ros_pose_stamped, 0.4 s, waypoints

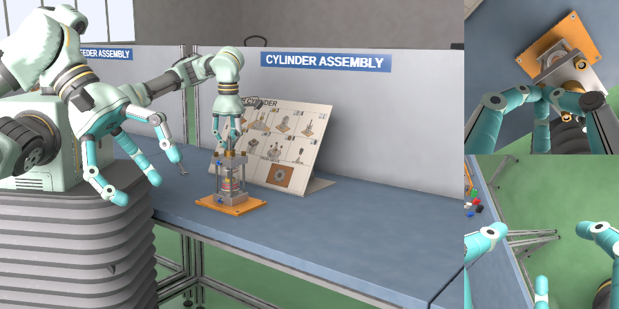R 445 -480 307, 65 -11 -75, -74 13 -66, 86, tips 0 -51 147, 45 25 147, -45 25 147. L 393 297 174, 0 0 -100, 78 -63 -1, 1, tips 0 8 145, 7 -4 145, -7 -4 145. Base. Camera 695 -1113 504, -20 95 -24, 98 20 -2
right_pose: {position: {x: 0.4454, y: -0.4802, z: 0.3072}, orientation: {x: -0.602, y: 0.715, z: -0.272, w: 0.229}}
right_gripper: {position: 0.0862}
right_thumb: {thumb_x: 0.0000, thumb_y: -0.0508, thumb_z: 0.1465}
right_index: {index_x: 0.0447, index_y: 0.0252, index_z: 0.1470}
right_middle: {middle_x: -0.0446, middle_y: 0.0253, middle_z: 0.1469}
left_pose: {position: {x: 0.3929, y: 0.2975, z: 0.1737}, orientation: {x: -0.902, y: -0.432, z: 0.001, w: 0.002}}
left_gripper: {position: 0.0006}
left_thumb: {thumb_x: 0.0000, thumb_y: 0.0083, thumb_z: 0.1446}
left_index: {index_x: 0.0071, index_y: -0.0041, index_z: 0.1449}
left_middle: {middle_x: -0.0073, middle_y: -0.0041, middle_z: 0.1448}
base: {forward: 0.0000, left: 0.0000, turn_left: 0.000}

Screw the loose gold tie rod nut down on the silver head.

right_pose: {position: {x: 0.4450, y: -0.4805, z: 0.3072}, orientation: {x: -0.602, y: 0.715, z: -0.272, w: 0.229}}
right_gripper: {position: 0.0864}
right_thumb: {thumb_x: 0.0000, thumb_y: -0.0513, thumb_z: 0.1467}
right_index: {index_x: 0.0445, index_y: 0.0250, index_z: 0.1470}
right_middle: {middle_x: -0.0452, middle_y: 0.0253, middle_z: 0.1470}
left_pose: {position: {x: 0.3927, y: 0.2968, z: 0.1761}, orientation: {x: -0.594, y: -0.804, z: -0.002, w: 0.002}}
left_gripper: {position: 0.0000}
left_thumb: {thumb_x: 0.0000, thumb_y: 0.0014, thumb_z: 0.1409}
left_index: {index_x: -0.0031, index_y: 0.0016, index_z: 0.1382}
left_middle: {middle_x: 0.0024, middle_y: 0.0012, middle_z: 0.1385}
base: {forward: -0.0002, left: 0.0001, turn_left: 0.000}
